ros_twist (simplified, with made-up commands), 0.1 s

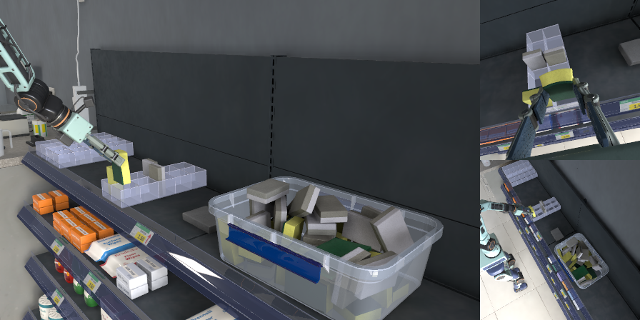R 479 181 153, 71 0 -70, 1 -100 0, 46. Camera -30 -952 480, 64 72 -27, 75 -67 1

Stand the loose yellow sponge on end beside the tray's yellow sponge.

twist: {linear: {x: 0.000, y: 0.001, z: -0.004}, angular: {x: -0.02, y: 0.01, z: -0.02}}
gripper: {position: 0.045}
